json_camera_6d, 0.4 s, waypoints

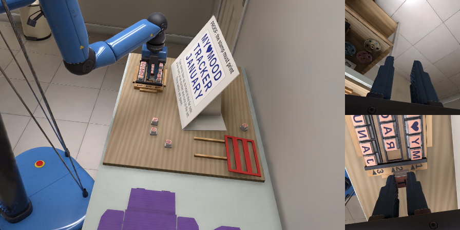R -81 -163 1281, -12 74 66, 99 9 8, 17. L -456 -314 1330, 10 64 76, -53 -61 59, 28. Base. Camera 839, 12 -73 -67
{"right": {"position": [-0.081, -0.163, 1.281], "rotation": [-0.004, -0.667, 0.745, 0.993, 0.085, 0.082], "gripper": 0.017}, "left": {"position": [-0.456, -0.314, 1.330], "rotation": [-0.841, 0.464, -0.277, -0.531, -0.613, 0.585], "gripper": 0.028}, "base": [0.000, 0.000, 0.000]}

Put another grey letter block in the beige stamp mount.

{"right": {"position": [-0.091, -0.177, 1.304], "rotation": [0.040, -0.668, 0.743, 0.991, 0.121, 0.056], "gripper": 0.000}, "left": {"position": [-0.456, -0.314, 1.330], "rotation": [-0.841, 0.464, -0.276, -0.530, -0.613, 0.585], "gripper": 0.028}, "base": [0.000, 0.000, 0.000]}
